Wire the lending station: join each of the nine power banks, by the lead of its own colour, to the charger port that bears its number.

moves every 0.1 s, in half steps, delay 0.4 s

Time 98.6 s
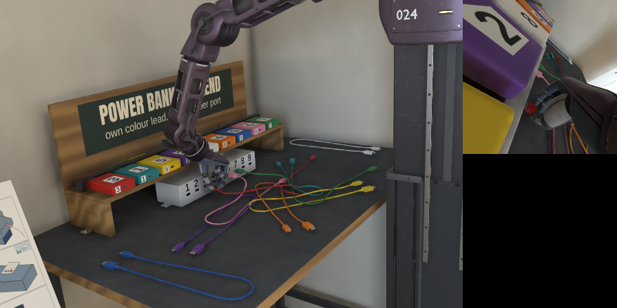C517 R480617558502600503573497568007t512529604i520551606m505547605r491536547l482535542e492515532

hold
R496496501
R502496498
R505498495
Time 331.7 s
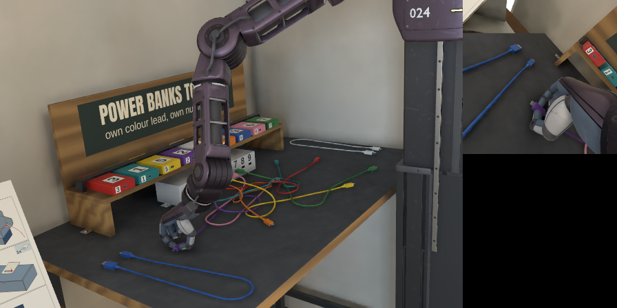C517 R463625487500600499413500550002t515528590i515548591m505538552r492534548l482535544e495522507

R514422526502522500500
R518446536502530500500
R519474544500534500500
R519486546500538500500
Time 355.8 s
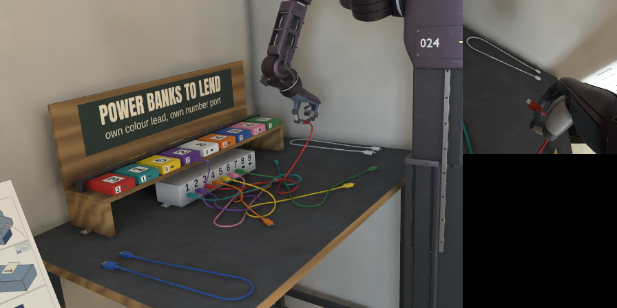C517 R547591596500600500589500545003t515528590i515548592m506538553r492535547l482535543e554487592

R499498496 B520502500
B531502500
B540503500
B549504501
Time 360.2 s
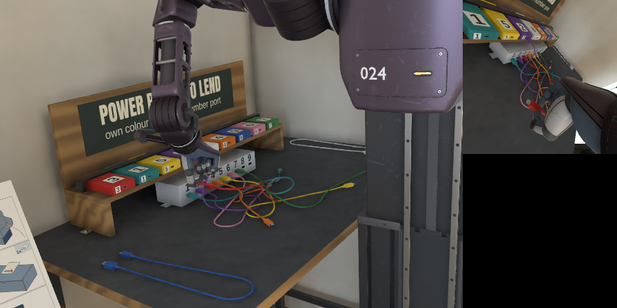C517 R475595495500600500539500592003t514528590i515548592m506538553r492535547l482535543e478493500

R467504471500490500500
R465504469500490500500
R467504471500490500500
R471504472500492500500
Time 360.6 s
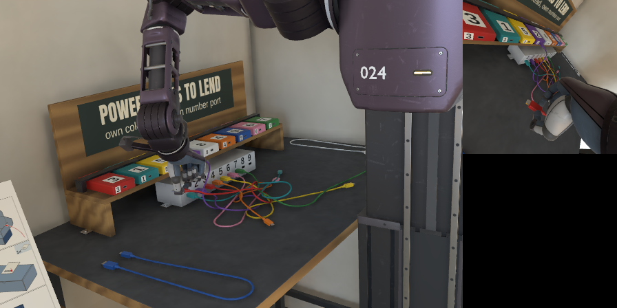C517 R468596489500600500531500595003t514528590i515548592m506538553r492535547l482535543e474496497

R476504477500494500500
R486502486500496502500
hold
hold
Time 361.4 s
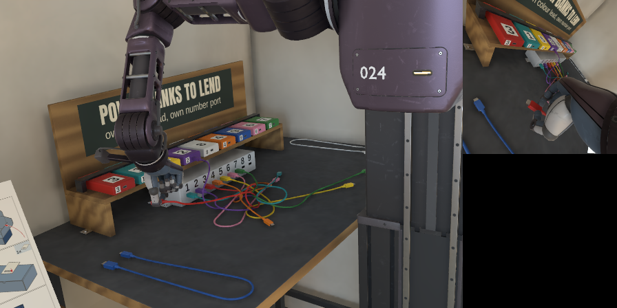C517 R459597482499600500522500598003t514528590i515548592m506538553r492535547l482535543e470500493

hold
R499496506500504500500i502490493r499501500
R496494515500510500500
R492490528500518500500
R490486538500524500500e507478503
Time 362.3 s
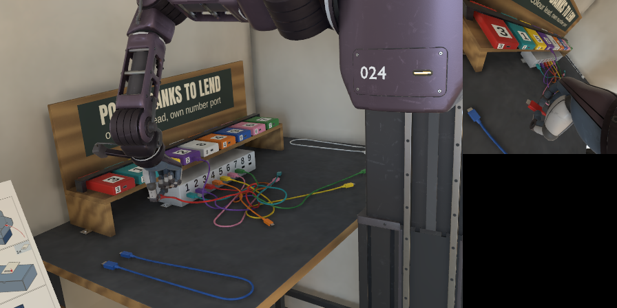C517 R457595487500600500533501594003t514528590i515548592m506538553r491536547l482535543e472497495

R490512540500524500500
R492532528500518500500
R496536513
R498528502
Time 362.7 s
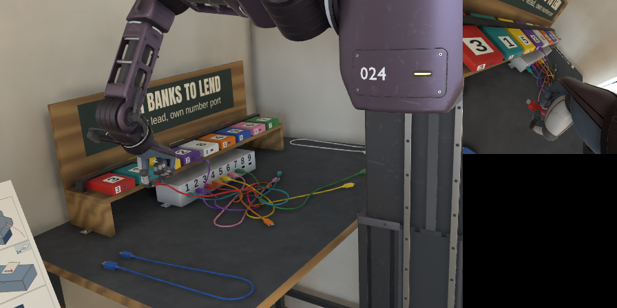C517 R454592499500600499555501584003t515528590i515548592m506538553r491536547l482535543e474493496

R502516498502500500500
hold
hold
hold
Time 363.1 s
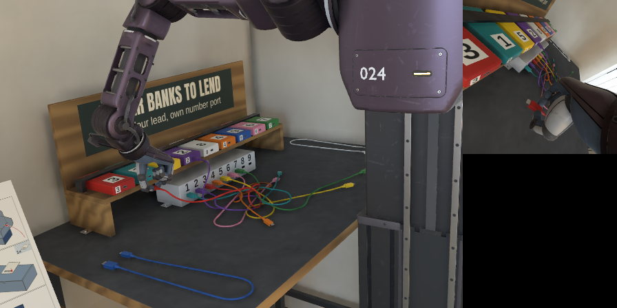C517 R452599503500600499561501579003t515528590i515548592m506538553r491536547l482535543e471497494

R491500505502500502500
R478500514509502503500
R463502524514504502500
R454502531517504503500
R456502531513502504500
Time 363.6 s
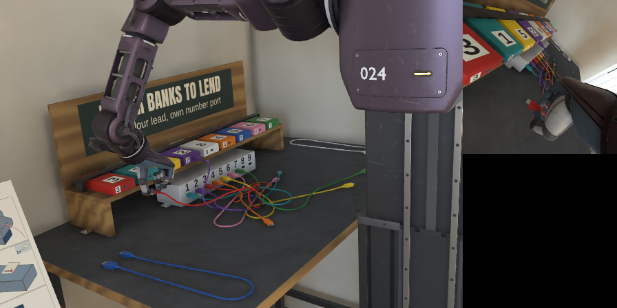C517 R453600503500600500561500579003t515528590i515548592m506538553r491536547l482535543e470498494

R464502528
R477502520
R484500513
hold
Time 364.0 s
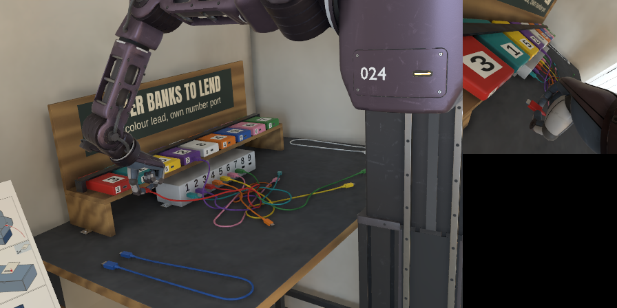C517 R444600509498600509563494577003t515528590i515548592m506538553r491536547l482535543e467503490

R498498500
hold
R502498498
hold
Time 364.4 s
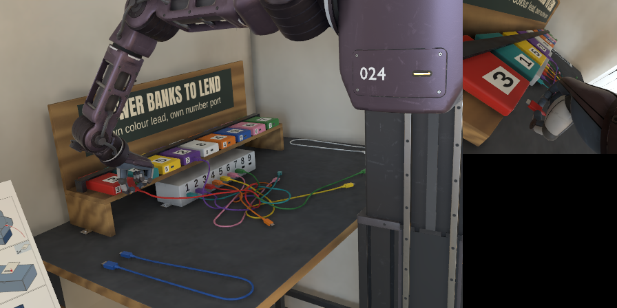C517 R439601513498599511563493577003t515528590i515548592m506538553r491536547l482535543e466505489

R498498500
R494498503
R492498503
R494498503
R494498503
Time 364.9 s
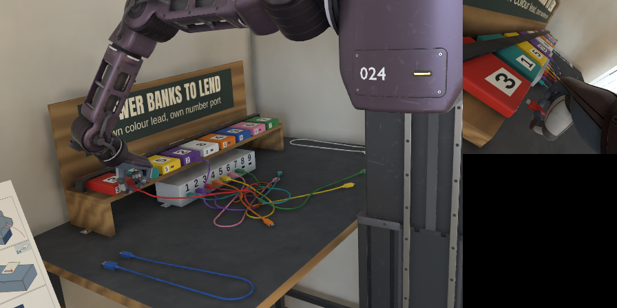C517 R439601513497599511563493577003t515528590i515548592m506538553r491536547l482535543e466505489

R494498501
R496498501
hold
hold
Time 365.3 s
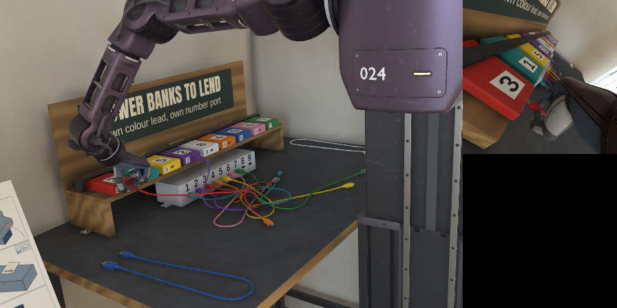C517 R437601515498599511563493577003t514528590i515548592m506538553r491536547l482535543e465506488

hold
R498500500510500511500t502511495i502489493
R498500500517500522500t503515492i503486490
R496498499516500524500t504516492i503485489
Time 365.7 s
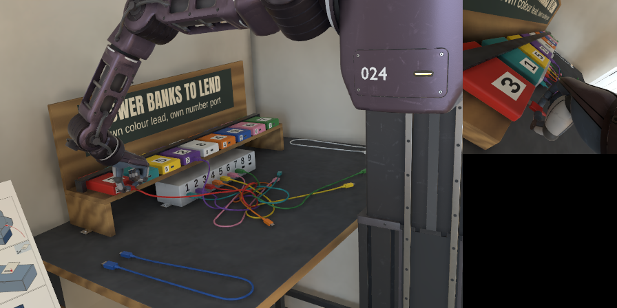C517 R437600515497599511563493577003t514527590i515548591m506538553r491536547l482535543e465506488

R496498499511500517500t504517492i502484489
R496498503507500509500
R499498504t505517491
hold
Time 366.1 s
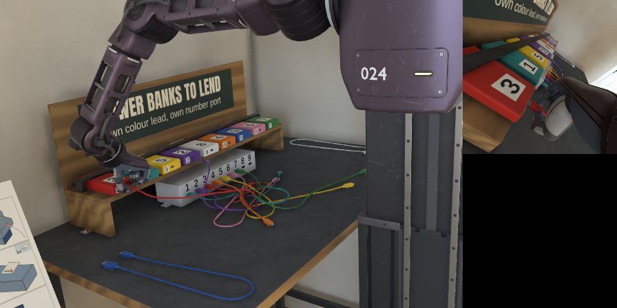C517 R436601515488598518564493577002t513528590i517548591m506538553r491536547l482535543e466505489

R496498501
hold
R496498503
hold
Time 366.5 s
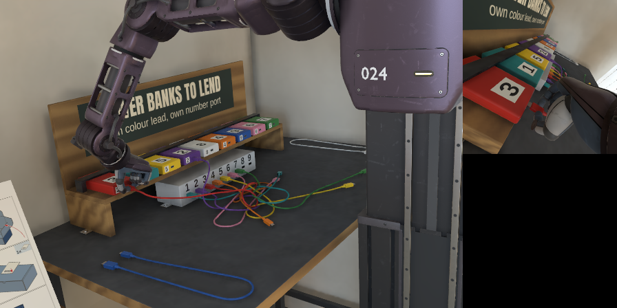C517 R436600515483596522564494576002t512528591i515548592m506538553r491536547l482535543e466505489

hold
hold
R502498500t505515492i503485490
R507498495i503486491
R509496493498502500500t505513493i503487492
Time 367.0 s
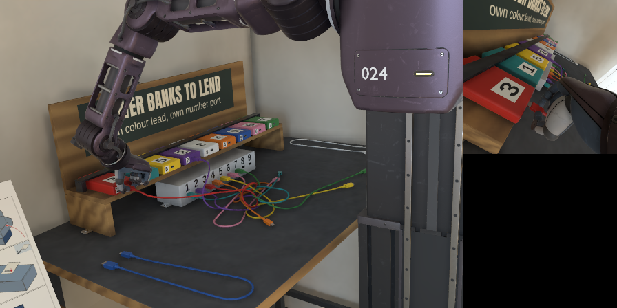C517 R436601515483596522564494576002t513528591i515548592m506538553r491536547l482535543e466505489

R511496492498504500500t503513494i502488493
R509496493496506501500t502512494i502489493
R507496493496506501500
hold
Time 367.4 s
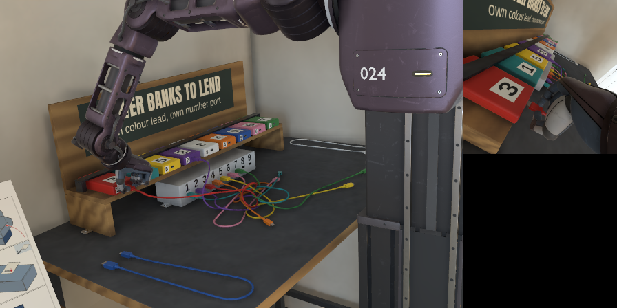C517 R437600515483596522565494576003t515527591i515548592m506538553r491536547l482535543e466504489

hold
Rt502511495
hold
hold
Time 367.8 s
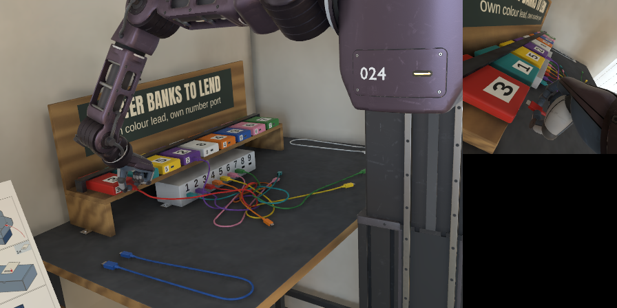C517 R438600514483596521567496574002t515528591i518548592m506538553r491536547l482535543e466503490

hold
R500502498
R496504499
R494504501
R494500501
R494498503500502500500
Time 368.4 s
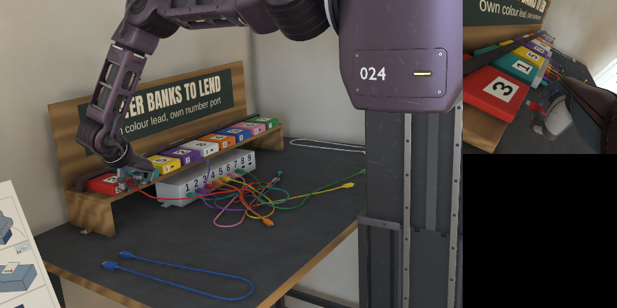C517 R438600514483596521567496574002t515528591i518548592m506538553r491536547l482535543e466504490

R494498503
R496498503500500500500
hold
R498500500
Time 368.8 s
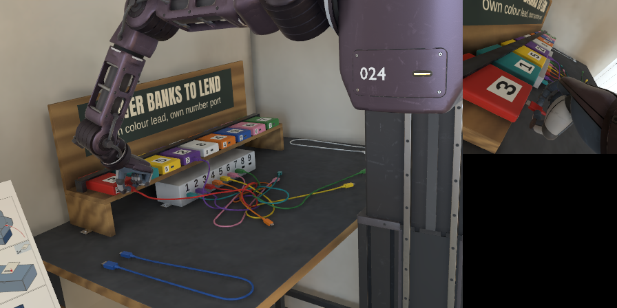C517 R437601515483596521567496574002t515528591i518548592m506538553r491536547l482535543e466505489

hold
hold
hold
Rt505511495
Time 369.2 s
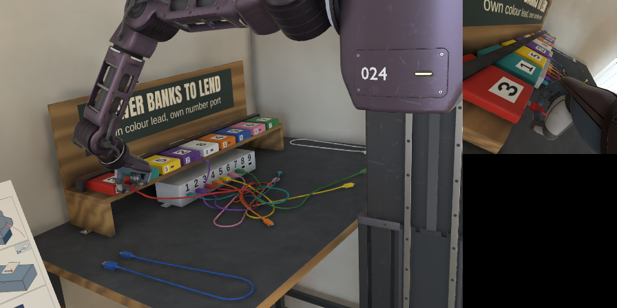C517 R436601515484597520568496574002t514528591i518548592m506538553r491536547l482535543e466505489

hold
hold
R502498498
R507498495
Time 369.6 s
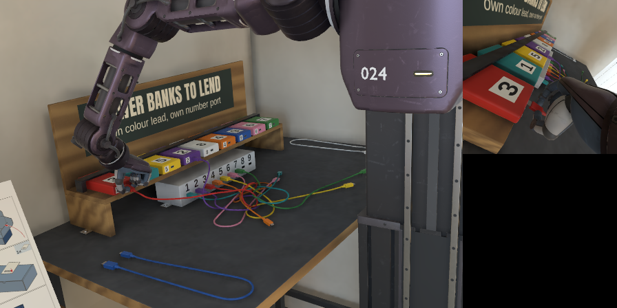C517 R436601515484596520568496574002t514528591i518548592m506538553r491536547l482535543e466505489

R509498495500498498500
R511498494499496496500
R510498497499496494500
R508500497499496494500
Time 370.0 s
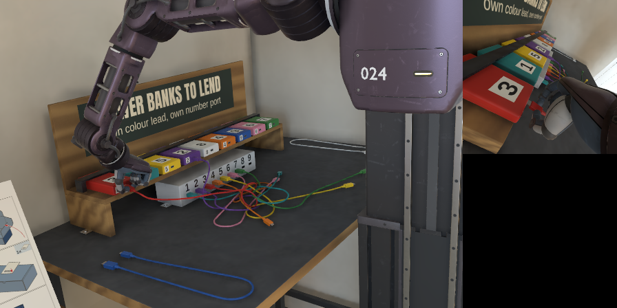C517 R437601515483596521568496574002t516528591i518548592m506538553r491536547l482535543e466505489

hold
R504500497
hold
R502498498
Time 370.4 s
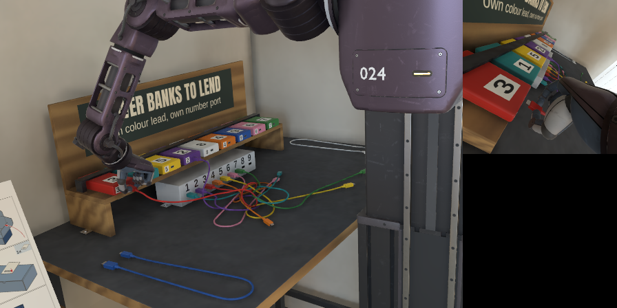C517 R438601514486597519565494576002t517528591i518548592m506538553r491536547l482535543e466504489

hold
hold
hold
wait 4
R498498498
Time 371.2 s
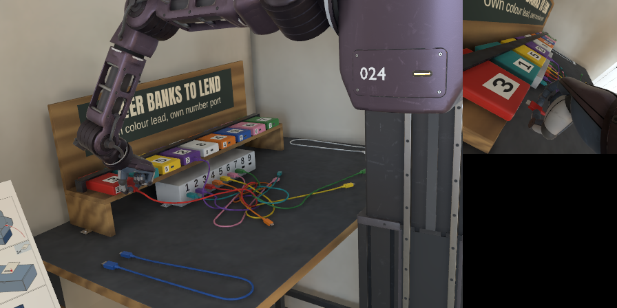C517 R439601514487597519565494576002t517528591i518548592m506538553r491536547l482535543e466504489

R494498499
R492498501
R492498503
R492498503t502511494i500490494
R494498503
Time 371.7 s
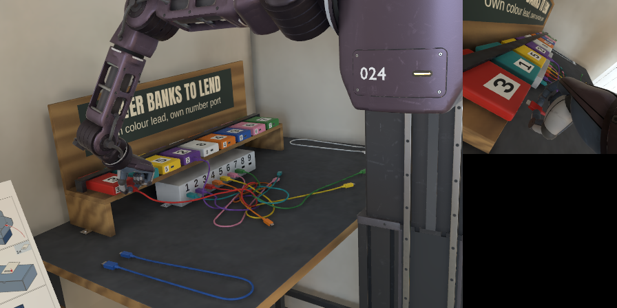C517 R438601514487597519565494576002t517528591i518548592m506538553r491536547l482535543e466505489

hold
hold
hold
hold
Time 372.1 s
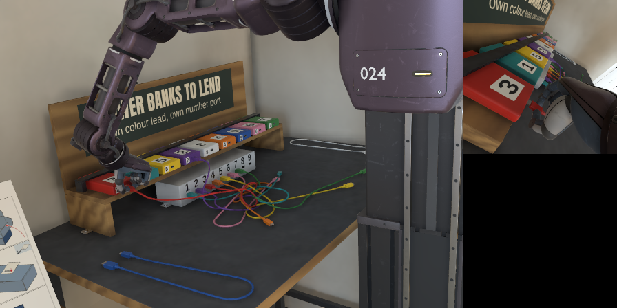C517 R436601515487597519565494576002t516528591i517548592m506538553r491536547l482535543e465505488

hold
hold
R504500497
R507500493
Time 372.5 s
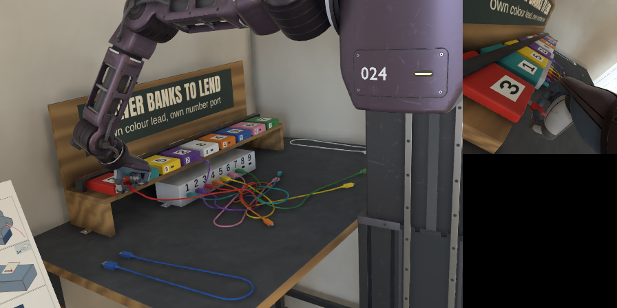C517 R436601515487597519565494576002t516528591i516548592m506538553r491536547l482535543e465506488

R509498493500496498500
R507496495499492496500
R507494495499488494500
R505496495501486492500
R504496497501488494500
R504498497499492496500
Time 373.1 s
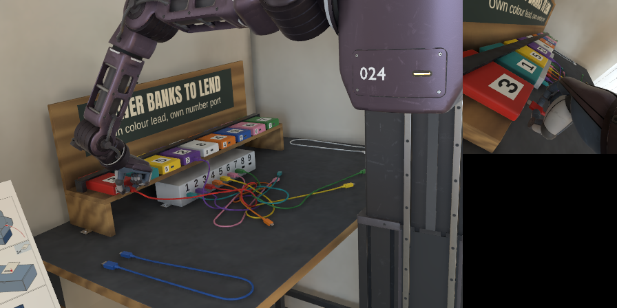C517 R437601514487597519563493577002t518528591i516548592m506538553r491536547l482535543e466505489

R504498497500496498500
hold
R502498498
hold
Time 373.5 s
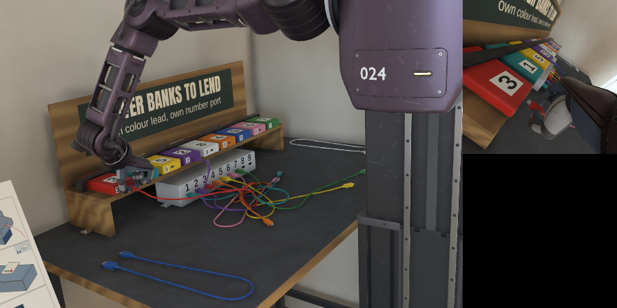C517 R438600514490598518556491582002t518528591i516548592m506538553r491536547l482535543e466504489

Rt500511495
hold
R498500500
R494502503
R495502505
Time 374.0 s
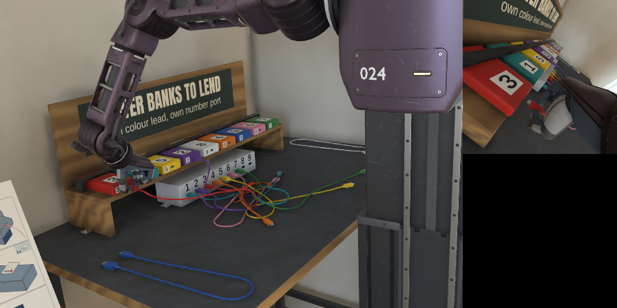C517 R438600514490598518555491583002t518528591i516548592m506538553r491536547l482535543e466504489

R495500505
R494498503
R494498503
hold
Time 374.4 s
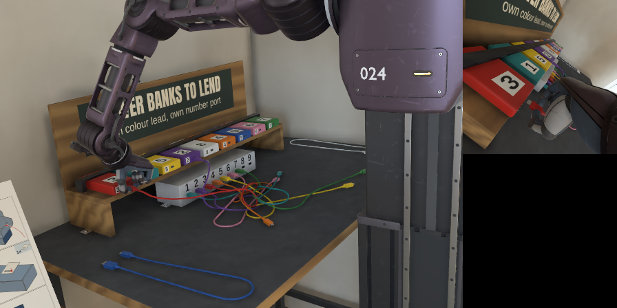C517 R437601515491598517555491583002t517528591i516548592m506538553r491536547l482535543e466505489

R498498500
hold
hold
hold
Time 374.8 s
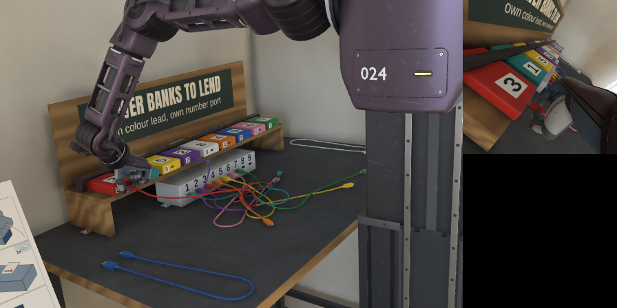C517 R436601516490598518555491583002t516528591i516548592m506538553r491536547l482535543e465505488

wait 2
R498500500507500509500
R496500501513500516500t502516491i502486491
R494498499510500513500t503519489i503484489
R492498499t503519488i503483488
R494498503
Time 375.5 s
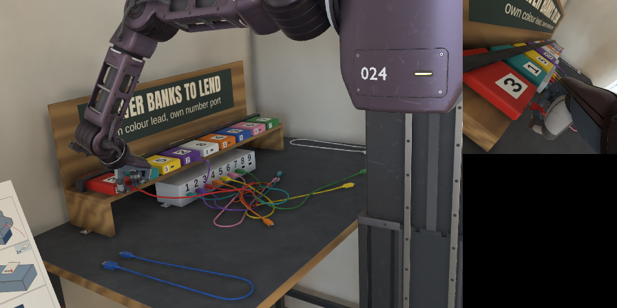C517 R436601516490598518555490583002t516528591i516548592m506538553r491536547l482535543e465505488

R495498507
R495498505
R492500499
R492500499
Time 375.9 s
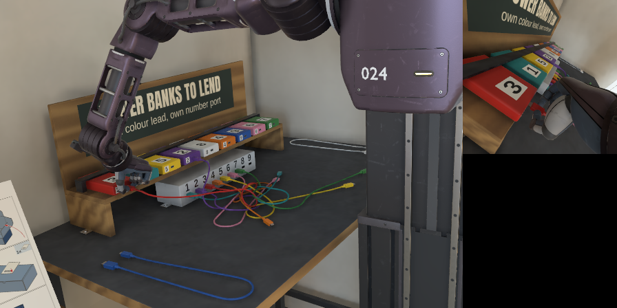C517 R436601516483596524556489582002t515528591i515548592m506538553r491536547l482535543e465505488

hold
R496498501
hold
hold
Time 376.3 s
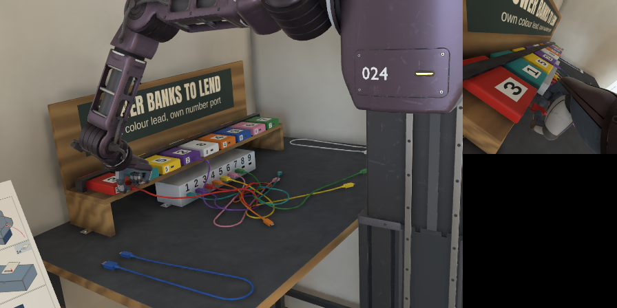C517 R435601516483596524556489582002t514528591i515548593m506538553r491536547l482535543e465506488

R494500501493500505500t505521486i505479484
R492500501486500512500t505523484i506478482
R490498502484500515500t505524483i506477481
R486498502486500512500e510490515
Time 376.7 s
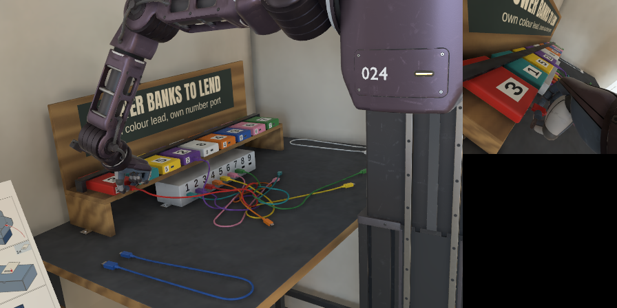C517 R435601516483596524556489582002t514528590i515548593m506538553r491536547l482535543e465506488

R486500504494500503500
R488500504507500495500
R490500500518498487500
R489498496524498482500
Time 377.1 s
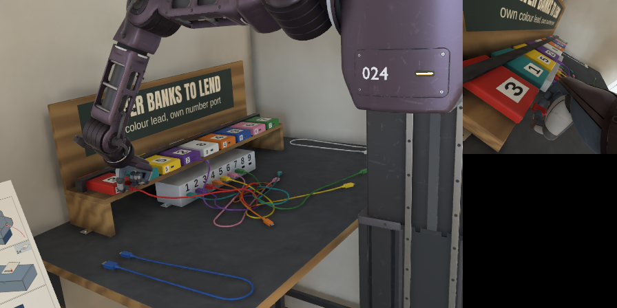C517 R435601516476596515556501583002t514529591i515549593m506538553r491536547l482535543e467502491

R489498496524500482500t507522485
R491498497518500487500
R494498499502500500500
R494498499487500510500
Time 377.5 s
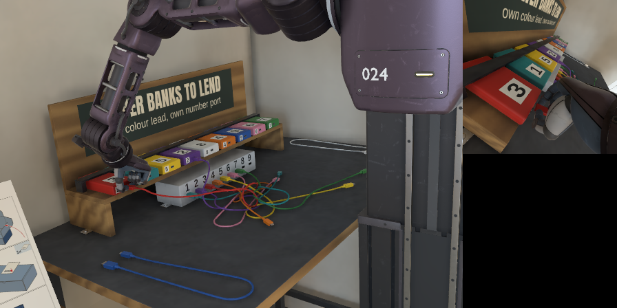C517 R434601517481596521556493583000t513530590i515548592m506538553r491536547l482535543e465507488

R494498499487500510500
R494498499
hold
hold
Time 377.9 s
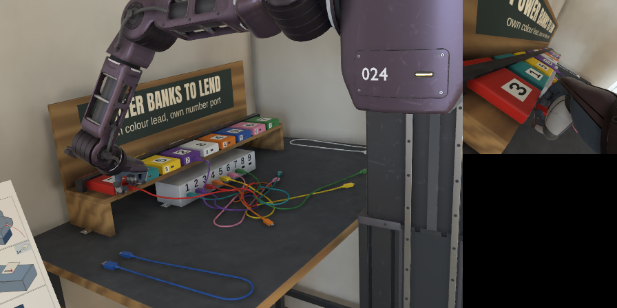C517 R434601517486595527556485582001t513530590i515549593m506538553r491536547l482535543e465508487

hold
R494498499
R496498501t505519489i505480484
R498498500t505516491i505482486
